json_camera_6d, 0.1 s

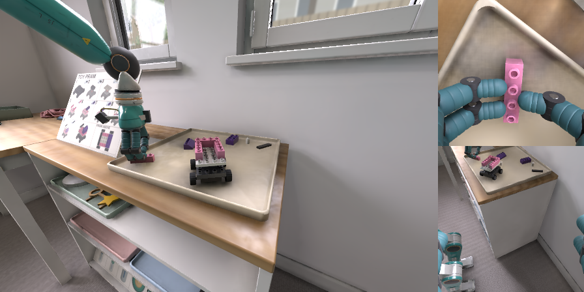R 402 -51 -97, -51 23 83, 78 -28 56, 126, tips 0 -75 146, 12 74 147, -12 74 147. L -224 32 423, -1 93 37, -14 -37 92, 10, tips 0 15 129, 12 -12 131, -12 -12 131. Base. Head 38 22. Camera 211, 0 -93 -37
{"right": {"position": [0.402, -0.051, -0.097], "rotation": [-0.356, -0.934, 0.037, 0.782, -0.276, 0.559], "gripper": 0.126, "thumb": [0.000, -0.075, 0.146], "index": [0.012, 0.074, 0.147], "middle": [-0.012, 0.074, 0.147]}, "left": {"position": [-0.224, 0.032, 0.423], "rotation": [-0.990, 0.047, -0.131, -0.139, -0.371, 0.918], "gripper": 0.010, "thumb": [0.000, 0.015, 0.129], "index": [0.012, -0.012, 0.131], "middle": [-0.012, -0.012, 0.131]}, "base": [0.000, 0.000, 0.000], "head": [0.664, 0.384]}

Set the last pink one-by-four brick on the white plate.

{"right": {"position": [0.402, -0.051, -0.097], "rotation": [-0.356, -0.934, 0.037, 0.782, -0.276, 0.559], "gripper": 0.126, "thumb": [0.000, -0.075, 0.146], "index": [0.012, 0.074, 0.147], "middle": [-0.012, 0.074, 0.147]}, "left": {"position": [-0.224, 0.020, 0.418], "rotation": [-0.990, 0.046, -0.131, -0.139, -0.371, 0.918], "gripper": 0.000, "thumb": [0.000, 0.007, 0.125], "index": [0.012, -0.005, 0.128], "middle": [-0.012, -0.005, 0.128]}, "base": [0.000, 0.000, 0.000], "head": [0.664, 0.384]}
